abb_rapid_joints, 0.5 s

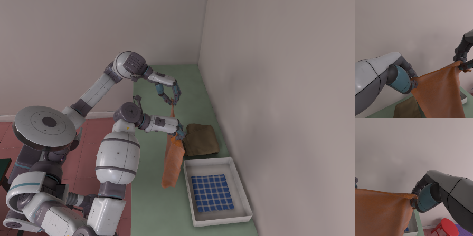R joints 155 42 -76 110 70 -94 92, 696 -82 613, 40 25 -88, 88 -37 30, 0, tips 23 52 151, 30 72 154, 6 69 153. L joints 152 45 -69 103 81 -85 60, 697 108 640, 29 -25 -93, -95 6 -31, 0, tips 22 -53 151, 30 -72 155, 6 -69 153. Torso joints 350. Base. Camera 574 -771 1371, 13 72 -69, 99 -12 6
T_ROB_R: MoveAbsJ [154.9,41.6,-75.6,109.6,70.4,-94.2,91.6], vmax, fine, tool0;
T_ROB_R: g_MoveTo 0.0;
T_ROB_R: Set_thumb [23.2,51.6,150.7];
T_ROB_R: Set_index [29.8,72.3,154.5];
T_ROB_R: Set_middle [5.8,69.2,153.0];
T_ROB_L: MoveAbsJ [151.8,44.7,-69.4,103.0,80.6,-84.7,60.0], vmax, fine, tool0;
T_ROB_L: g_MoveTo 0.0;
T_ROB_L: Set_thumb [21.5,-52.8,150.9];
T_ROB_L: Set_index [30.3,-72.4,155.0];
T_ROB_L: Set_middle [6.3,-69.3,153.5];
Set_torso [349.7];
Set_base [0.0,0.0,0.0];

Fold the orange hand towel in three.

T_ROB_R: MoveAbsJ [155.1,41.6,-75.5,109.9,70.7,-94.4,91.8], vmax, fine, tool0;
T_ROB_R: g_MoveTo 0.5;
T_ROB_R: Set_thumb [24.2,67.4,144.3];
T_ROB_R: Set_index [29.1,58.4,148.7];
T_ROB_R: Set_middle [6.1,64.1,150.7];
T_ROB_L: MoveAbsJ [152.0,44.9,-69.2,103.3,80.8,-84.9,60.1], vmax, fine, tool0;
T_ROB_L: Set_thumb [24.4,-69.9,144.0];
T_ROB_L: Set_index [29.3,-56.5,148.5];
T_ROB_L: Set_middle [6.3,-63.9,151.1];
Set_base [113.2,-34.8,-0.1];
